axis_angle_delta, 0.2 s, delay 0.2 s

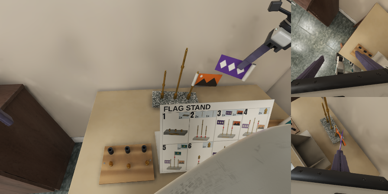R 364 -619 308, 32 13 -94, 36 -93 0, 1. L 399 222 371, 1 0 -100, 35 -94 1, 128. Base. Head -28 46. Camera 141 -38 604, 61 -33 -72, -47 -88 0

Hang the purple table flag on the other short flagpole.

right position: 8.9 4.2 2.1; rotation: -0.02 -0.01 1.00 10.0; gripper: 0.0
left position: 0.0 0.0 0.0
base: 0.0 0.0 0.0
head: 0.1 -0.1
